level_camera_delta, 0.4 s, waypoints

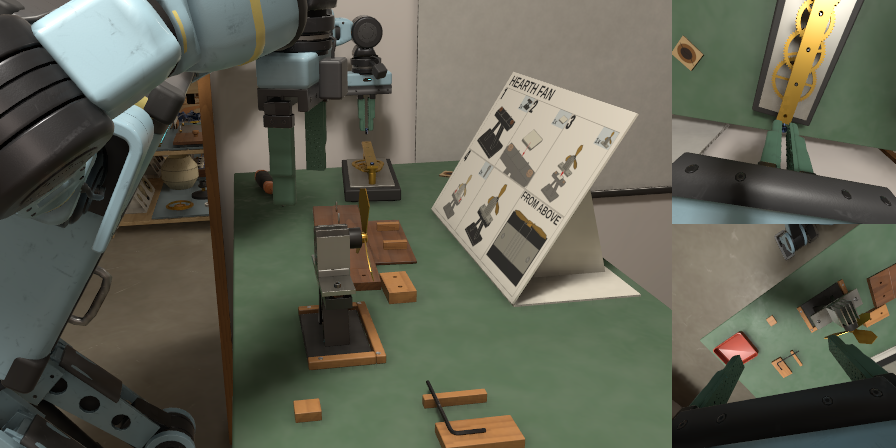R -38 185 655, -1 100 0, 21 0 98, 110. L 64 325 1557, 1 100 0, -100 1 -9, 8. Base. Camera 440, -1 34 94, 100 2 0

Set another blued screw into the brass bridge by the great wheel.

R500500500 L501509502500500500492 B500500500
